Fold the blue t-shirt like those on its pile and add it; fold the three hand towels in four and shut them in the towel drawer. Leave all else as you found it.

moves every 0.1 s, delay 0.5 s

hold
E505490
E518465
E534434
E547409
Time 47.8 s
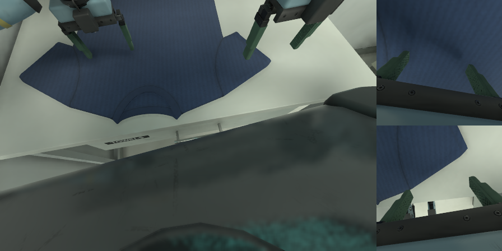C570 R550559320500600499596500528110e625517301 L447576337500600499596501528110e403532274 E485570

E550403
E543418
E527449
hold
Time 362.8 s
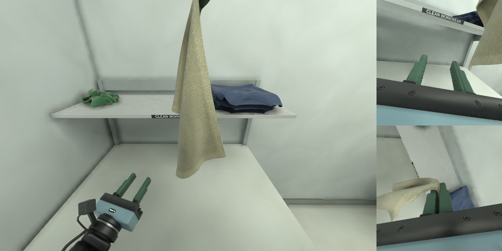C526 R508471350461558572517428567004e577494283 L467585332530488594595501469046e408628227 E500526

hold
hold
hold
hold
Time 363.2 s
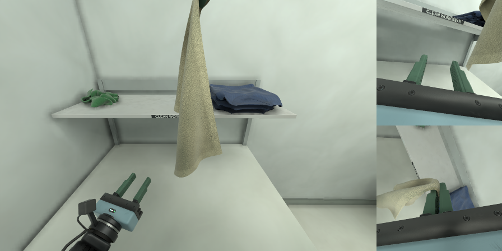C526 R508471350461558572517428567004e577494283 L467585332530488594595501469046e408628227 E500526

hold
hold
hold
hold
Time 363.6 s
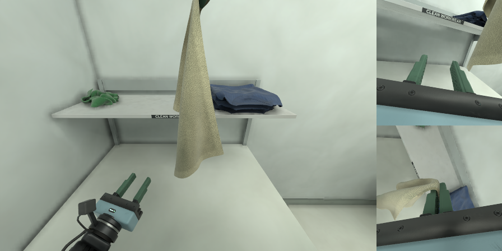C526 R508471350461558572517428567004e577494283 L467585332530488594595501469046e408628227 E500526

R500500500501499499500
R500500500501499498500
R501500500501499497500
R500500500501498496500
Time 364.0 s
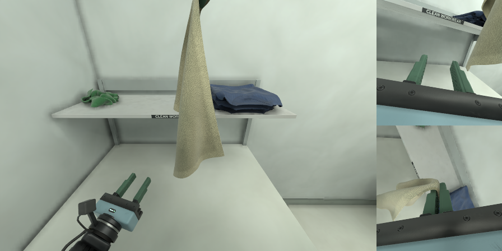C526 R508471350461558572517428567004e577494283 L467585332530488594595501469046e408628227 E500526

R500500500502498496500
R500500500502498495500
R501500500502498495500
R500500501503498494500
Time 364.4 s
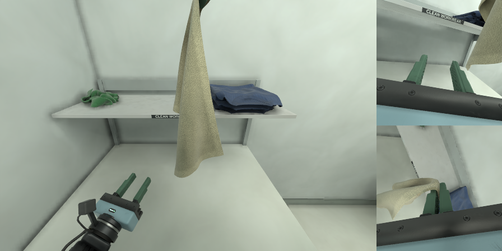C526 R509471350462558572514427567004e577494283 L467585332530488594595501469046e408628227 E500526

R500500501503497494500
R500500501503497493500
R501500501503497493500
R500500501503497492500
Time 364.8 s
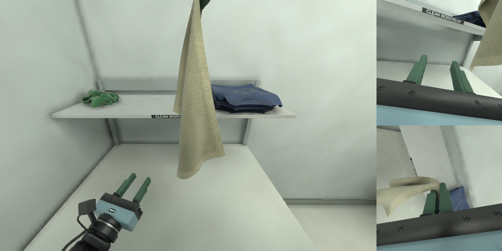C526 R509471351464559572507424565004e576494282 L467585332530488594595501469046e408628227 E500526

R500500501504497491500e499496496
R500500501504496491500
R501500500504496491500
R501501502504496491500
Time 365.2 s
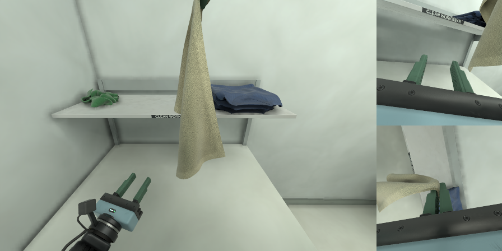C526 R509471351466559574496421561004e575493282 L467585332530488594595501469046e408628227 E500526

R501500501504496490500
R500500501504496490500
R500500501505496489500
R500500501505495489500
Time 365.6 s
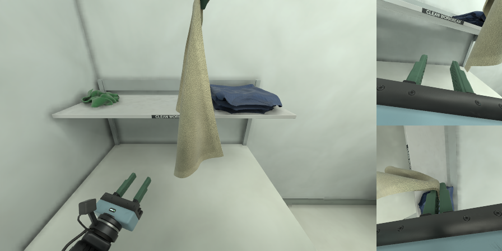C526 R509471352470559575484419556004e575492281 L467585332530488594595501469046e409628227 E500526

R500500501505495489500
R501500501505495489500
R501500501505495488500
R501499502505495488500
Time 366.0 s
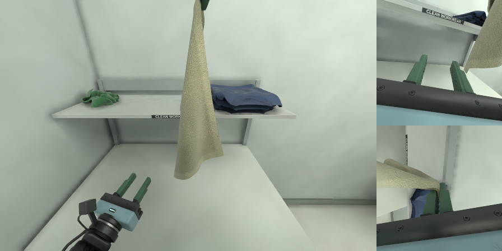C526 R509471352474558578465420548004e574492281 L467585332530488594595501469046e409628227 E500526

R500500502505495488500
R500500502505495488500
R500500501505495488500
R500500501505495489500
